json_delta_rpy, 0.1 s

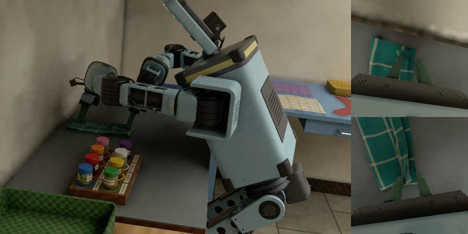R 458 -50 27, 28 7 -96, 23 -97 0, 32. L 658 -6 28, 30 7 -95, 21 -98 -1, 32. Base. Camera -188 1537 720, 25 -90 -35, -95 -31 11

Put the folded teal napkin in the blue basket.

{"right": {"position": {"x": 0.0, "y": -0.1, "z": 1.6}}, "left": {"position": {"x": 0.1, "y": 0.0, "z": 2.1}}}
